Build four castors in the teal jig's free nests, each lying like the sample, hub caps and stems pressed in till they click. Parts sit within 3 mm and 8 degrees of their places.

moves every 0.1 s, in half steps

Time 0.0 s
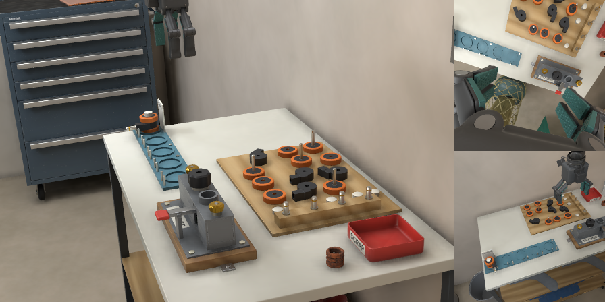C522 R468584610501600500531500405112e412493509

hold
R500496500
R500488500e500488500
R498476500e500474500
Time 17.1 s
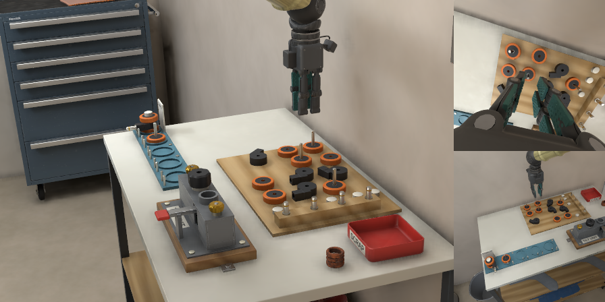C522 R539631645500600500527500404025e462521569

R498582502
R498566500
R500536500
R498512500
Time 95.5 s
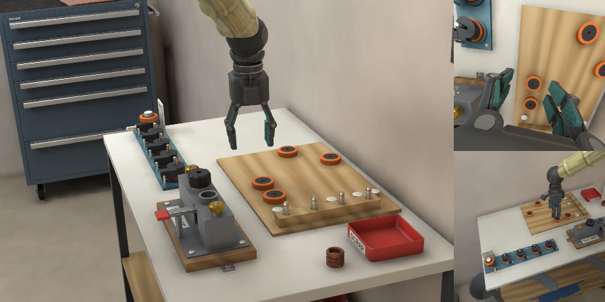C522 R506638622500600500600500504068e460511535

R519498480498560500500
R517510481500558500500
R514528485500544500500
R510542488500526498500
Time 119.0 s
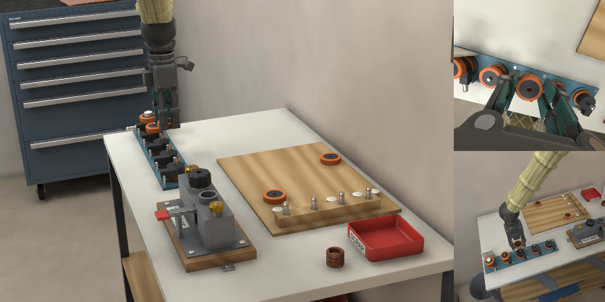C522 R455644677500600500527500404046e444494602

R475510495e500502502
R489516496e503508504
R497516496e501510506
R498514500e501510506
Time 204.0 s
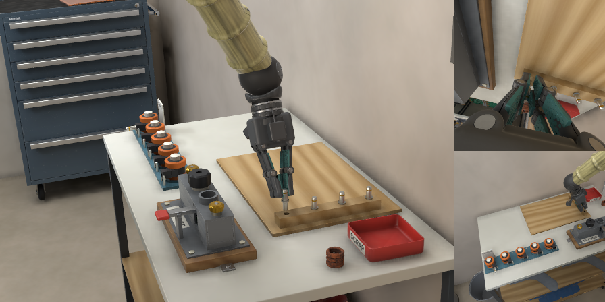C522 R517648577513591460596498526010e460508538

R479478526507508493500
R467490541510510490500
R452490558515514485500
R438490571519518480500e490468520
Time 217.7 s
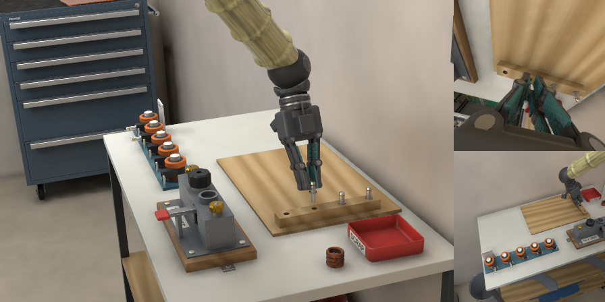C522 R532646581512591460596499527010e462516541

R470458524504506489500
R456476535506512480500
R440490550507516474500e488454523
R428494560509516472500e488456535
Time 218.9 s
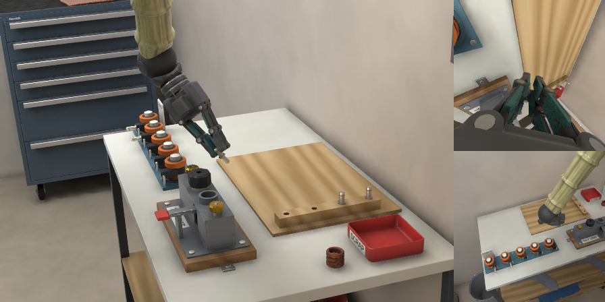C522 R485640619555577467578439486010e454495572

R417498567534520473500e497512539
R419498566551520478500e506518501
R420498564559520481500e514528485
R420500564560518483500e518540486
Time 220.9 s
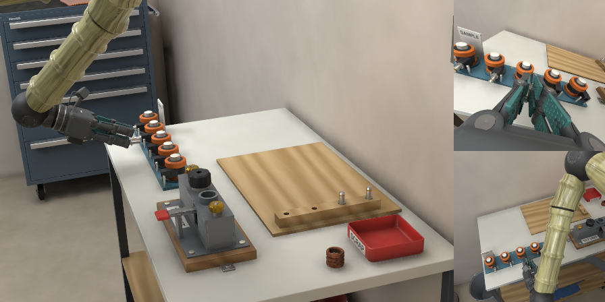C522 R429649665587542525527500404010e452540609

hold
hold
hold
R500516500
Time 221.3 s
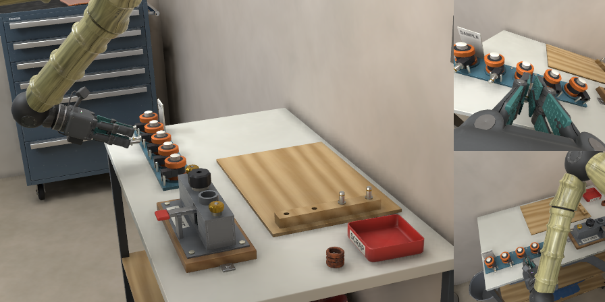C522 R429649665587542525527500404010e452540609

R502528500
R508528500
R515518503
R519510505
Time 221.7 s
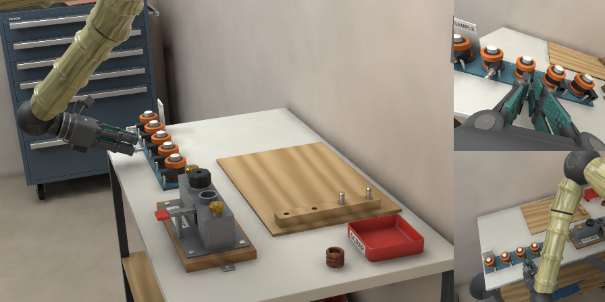C522 R432655665587542524527500404010e452544609

R519504505
R517500505
R517498505
R511500504
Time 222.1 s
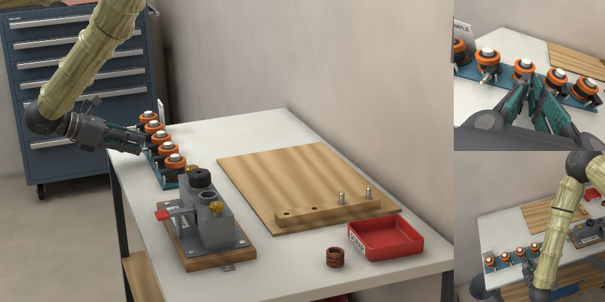C522 R436655666587542524527500404010e453542608

hold
hold
hold
R507498503
R515500505
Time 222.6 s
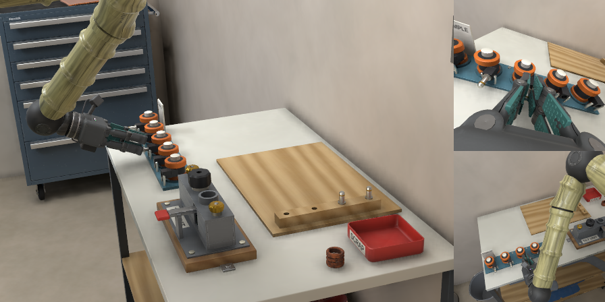C522 R437655667587542524527500404010e453542608

R520502506
R519504505
R519504505
R526506507
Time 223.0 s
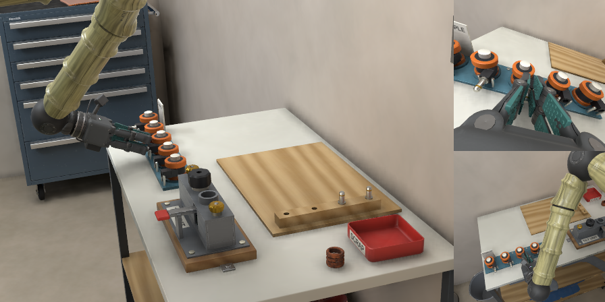C522 R439655667587543525528500404010e453541607

hold
hold
hold
R509500504
R500498500
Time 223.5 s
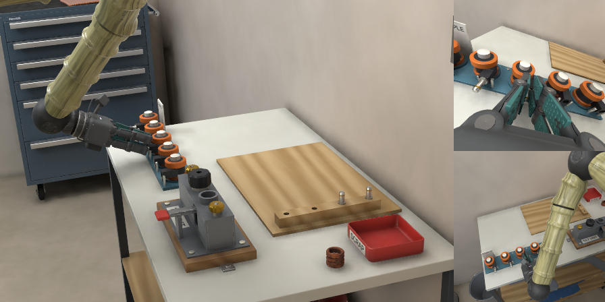C522 R439655668587544525528500404010e454540606

R491498498
R487498496
R487498496
R494498499
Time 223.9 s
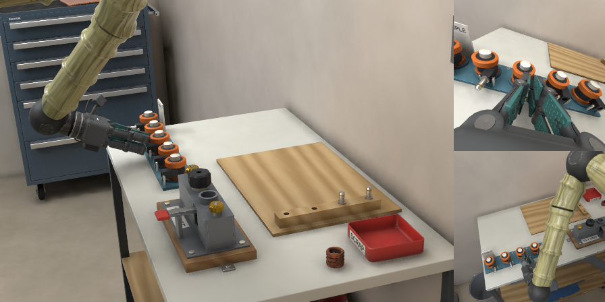C522 R438655667587542525527500404010e453542607

hold
hold
R500500500
R504500501
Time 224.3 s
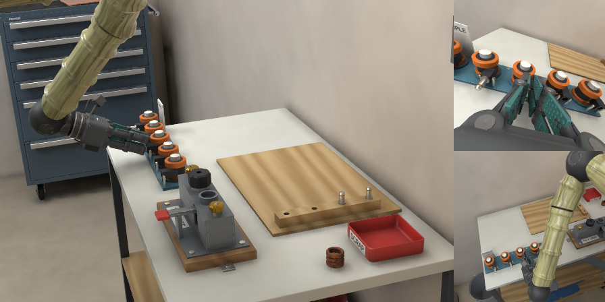C522 R438655667587542524527500404010e453542607

hold
hold
hold
R500500500500500500516
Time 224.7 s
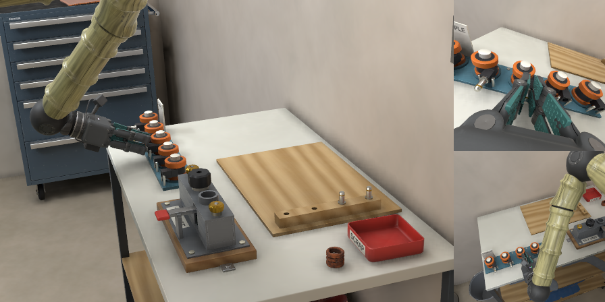C522 R438655667587542524527500404010e453541607

hold
hold
hold
hold
hold
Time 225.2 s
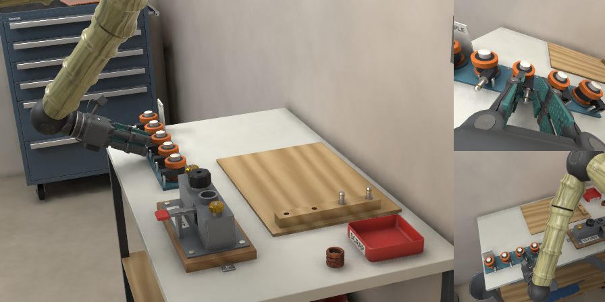C522 R439655667587542524527500404026e453541607

R500476500
R502450500
R513432492500500500503
R527428483500502500500e514434455
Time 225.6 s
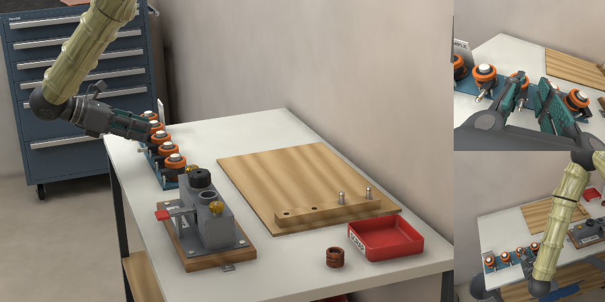C522 R440644666587543524527500404029e454533604

R545444471502518510500
R564464460506534519500
R577484453506538521500
R582498448504538522500
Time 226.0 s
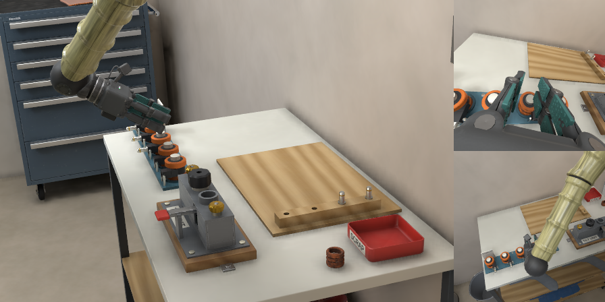C522 R455637657584554506503505400029e459525586

R583502446506538521500
R585504443506538521500e522504398
R587504443506538523500
R589504443506538523500
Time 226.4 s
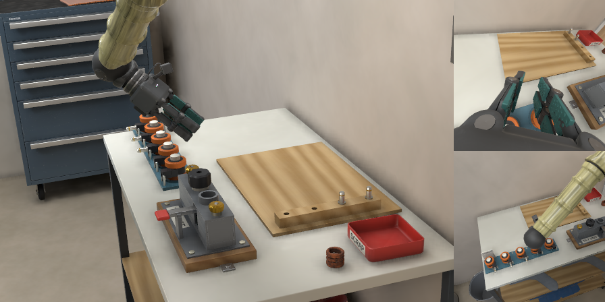C522 R474638644572568486473508404029e463526566

R589504443504538522500
R585504443504538522500e505510428
R583502442506538521500e503514430
R584504437506538523500e502516433
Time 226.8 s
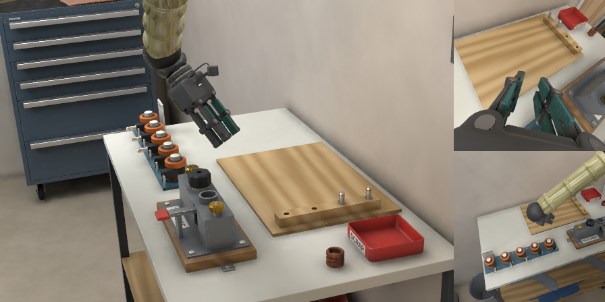C522 R493639631553579470445505416029e464527549

R582504436506538523500e501522439
R581504434508536523500e499522439
R580504436521530523500e493518420
R575506433533524522500e489528400
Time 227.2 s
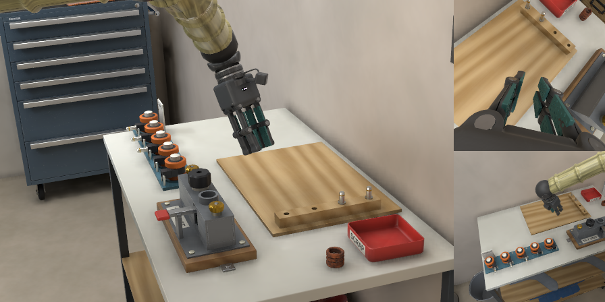C522 R510640617529591470425502433029e464532534

R574502429537522522500e483532389
R574502427539520521500e478532394
R570506428539520521500e476536405
R568504428539520521500e476544415
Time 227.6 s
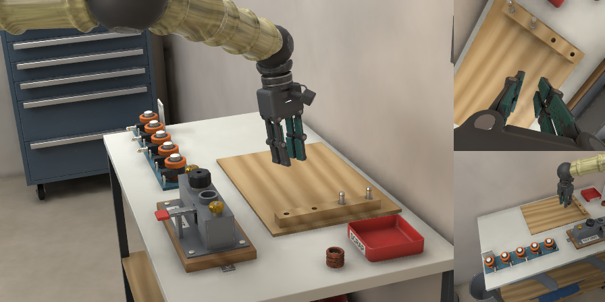C522 R526641601510599495415505447029e459539512

R569502426539522521500e476544427
R567506424539522521500e479550443
R568504426538520519500e481548455
R566504429536520520500e486550470
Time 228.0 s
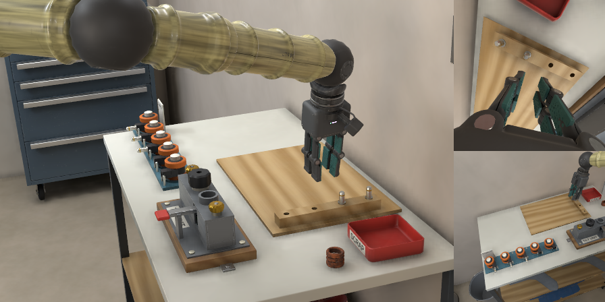C522 R541641584495597523407504463029e455549499

R556502441532518516500e491548483
R542504453525514514500
R527510470516508509500
R513522483507506505500
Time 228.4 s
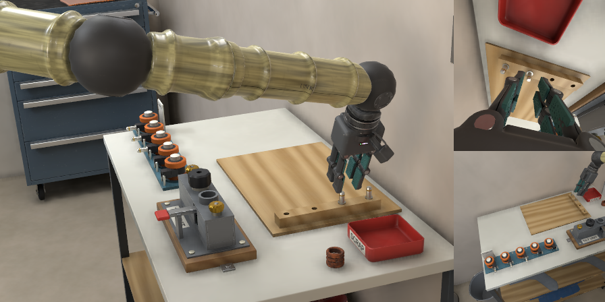C522 R550644575488591540404500472029e453558498

R506516497
R500508500
R498502502
R498500502500500500500
hold
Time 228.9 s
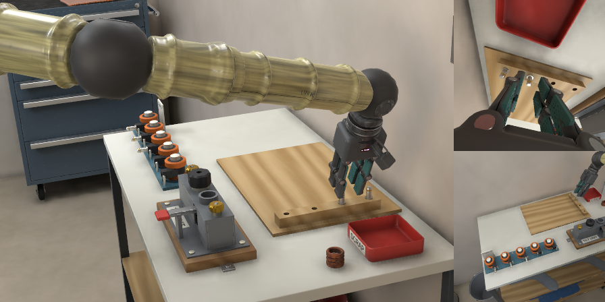C522 R550645574489591540404500473029e454560499

R500500500
hold
hold
R498498502
hold
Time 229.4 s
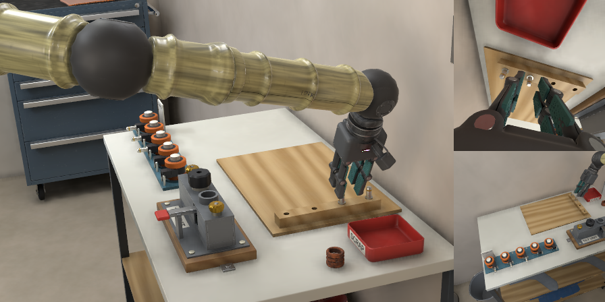C522 R550646574488591540404500473029e454560499

hold
hold
hold
R498498502
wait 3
R498516500
R496532503
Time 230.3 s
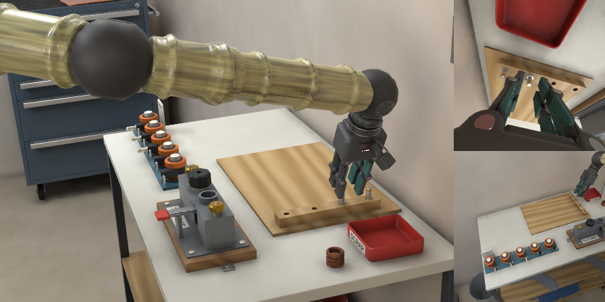C522 R550647574489591540404500473029e454560499

R496538503
R500532502
R498526500e499520506
R498516500
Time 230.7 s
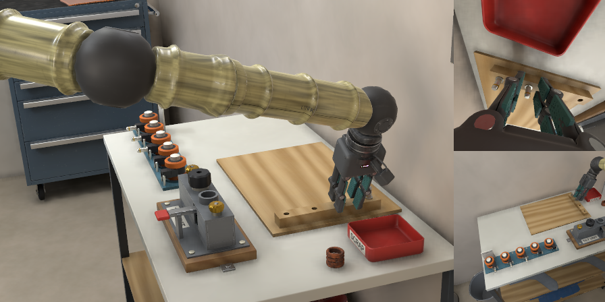C522 R550654575488591540404500473029e454564501

R500506500
hold
hold
R498498500500500500471
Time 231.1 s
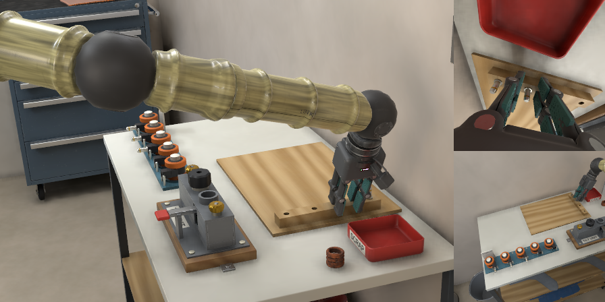C522 R550655575488591540404500473029e454565502

hold
hold
hold
hold
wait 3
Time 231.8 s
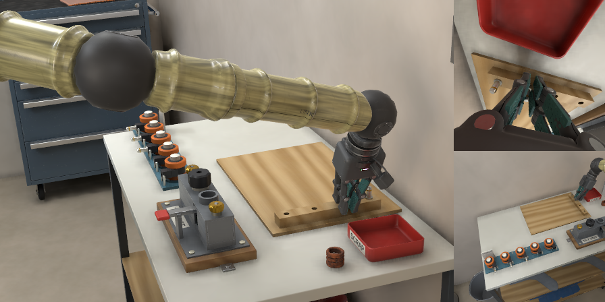C522 R550655574488591540404500473010e454565501

R500478502
R498456502
R493452505498498498500
R484462511493496495500
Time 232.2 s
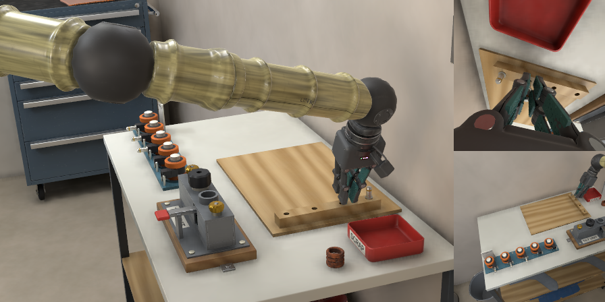C522 R549649575489591540404500472010e454560499

R472478524486492490500e497472484
R460488534477488488500e501466494
R440494548468482484500e502456500
R426492561461476477500e511444516
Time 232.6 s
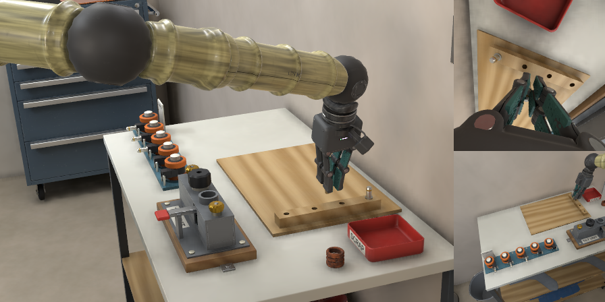C522 R541645582495597524407504464010e454552497

R417494567457476476500e516442532
R415490569457476476500e522442551
R415492567455476476500e525450567
R415494565455474476500e525452577
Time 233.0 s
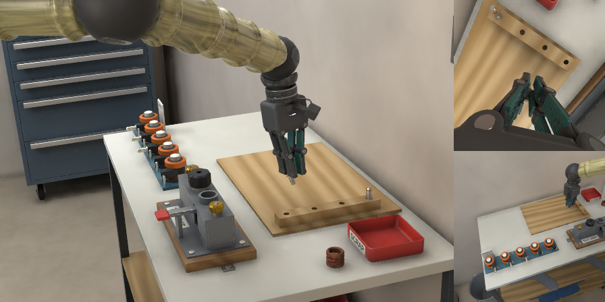C522 R525644594511599496415507448010e458540507

R412494561455474476500e525456591
R412492561456476474500e523460601
R410492560465472474500e518468594
R409492558475468474500e513476579
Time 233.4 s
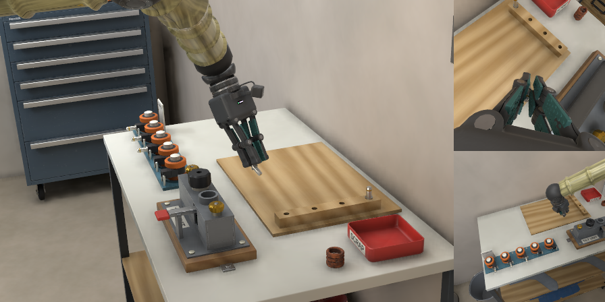C522 R503643609537587468430503428010e462532526

R409492556485464476500e508480566
R406496552491460475500e506486556
R404496551493458475500e505490558
R404494551494458477500e504492564
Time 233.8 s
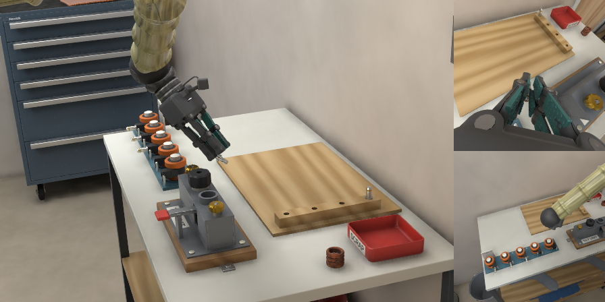C522 R483642621562575476456507411010e464528540

R403494547494460477500e503496571
R403494545494460477500e501498581
R403496545494460477500e499504590
R401496547494458477500e496508596
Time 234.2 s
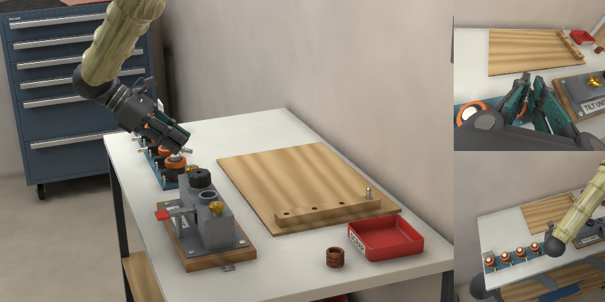C522 R462640631579561495487508401010e464528557

R405494546494460477500
R407494544494462477500
R420502538494464479500
R435512533496468480500
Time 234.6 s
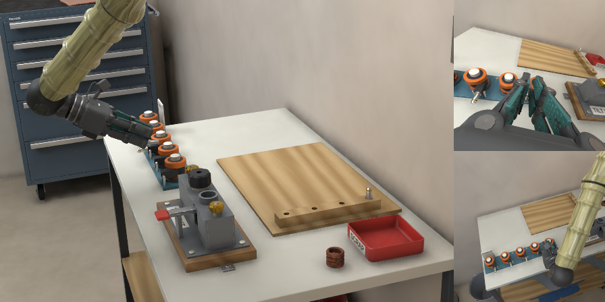C522 R442640641587547517517503402010e462530580

R455530523498480488500
R472546513499492494500
R487538505
R494520501
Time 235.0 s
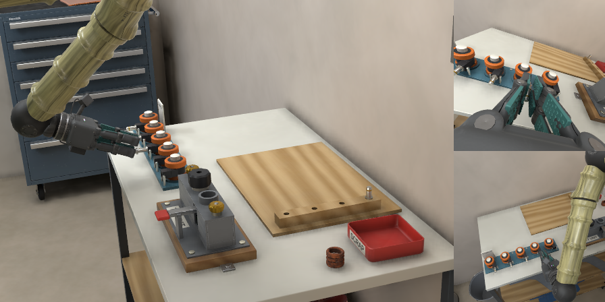C522 R435648644588542525527500404010e459539591

R500508500
R498506500
hold
R500500500
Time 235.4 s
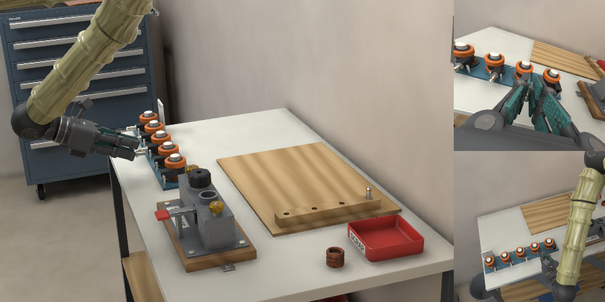C522 R435649644587542524527500404010e459540591

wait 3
R500500500
hold
R500502498
hold
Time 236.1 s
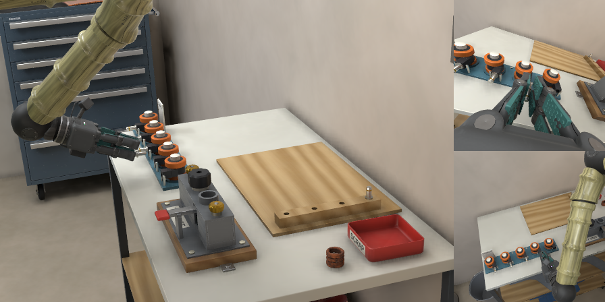C522 R435649644587542524527500404010e459540591

R500500500
hold
hold
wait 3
R500514502
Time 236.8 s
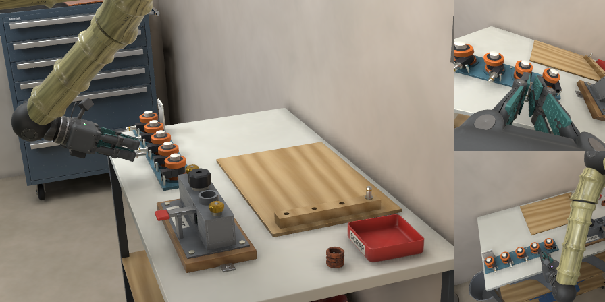C522 R435650644587542524527500404010e459540591

R503528504
R507528505500498500500
R513520506
R518510507
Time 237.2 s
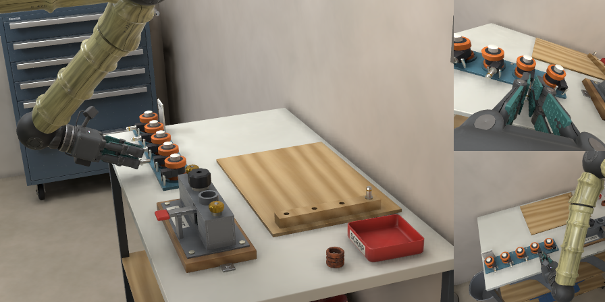C522 R437655645587542525527500404010e459544592

R520504506
R519500505
R517500505
hold
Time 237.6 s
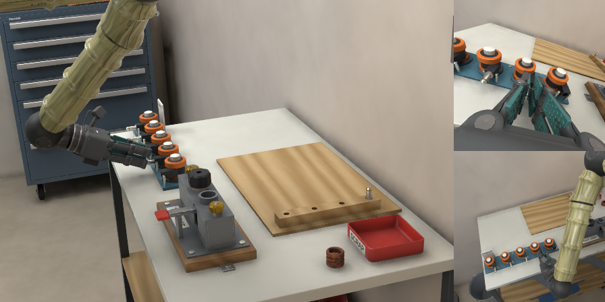C522 R441655646587542525527500404010e460542591

hold
R500498500
hold
R502500500
R509500502
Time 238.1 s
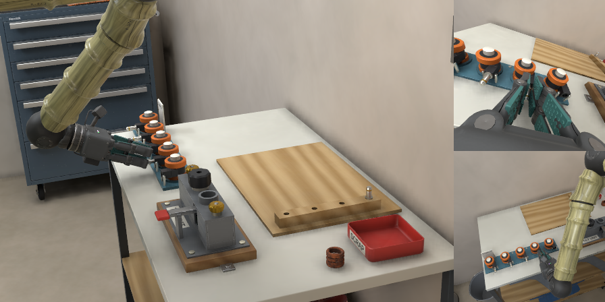C522 R441655646587542525528500404010e460542591

R515500505
R520502506
R520504506
R520504506
